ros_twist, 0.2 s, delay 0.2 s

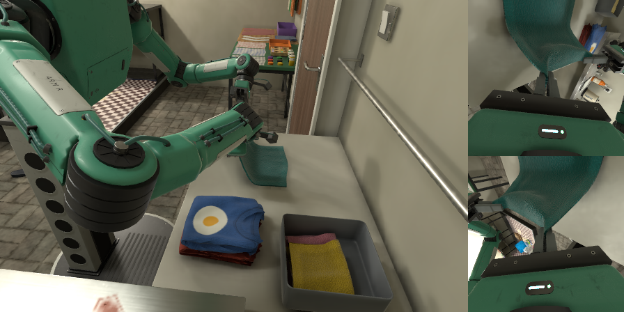R 481 -4 127, -22 65 -72, 12 -72 -69, 3. L 484 198 127, -9 -70 -71, -4 -71 70, 5. Base. Camera 561 -734 571, -8 83 -55, 99 11 3

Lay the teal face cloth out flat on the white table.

right_twist: {linear: {x: -0.058, y: -0.002, z: -0.095}, angular: {x: 0.04, y: 0.00, z: 0.05}}
right_gripper: {position: 0.000}
left_twist: {linear: {x: -0.055, y: 0.000, z: -0.098}, angular: {x: 0.00, y: 0.00, z: 0.00}}
left_gripper: {position: 0.007}
cmd_vel: {linear: {x: 0.000, y: 0.000}, angular: {z: 0.00}}
